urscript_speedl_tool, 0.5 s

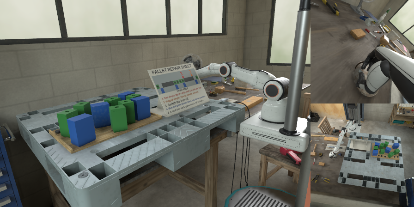R 334 554 1899, 0 100 0, 55 0 84, 4, tips 25 48 154, 26 85 157, 9 62 106, -14 57 94, -31 55 84. Base. Camera 1396, -2 28 96, 100 6 0

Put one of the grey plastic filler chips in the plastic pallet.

speedl(in_tool([0.000, 0.000, 0.005, 0.00, 0.00, 0.00]), a=5)
rq_move(255)
set_thumb([0.000, 0.010, 0.000])
set_index([0.000, -0.010, 0.000])
set_middle([0.000, 0.000, 0.000])
set_ring([0.000, 0.000, 0.000])
set_little([0.000, 0.000, 0.000])
set_base([0.000, 0.000, 0.000])
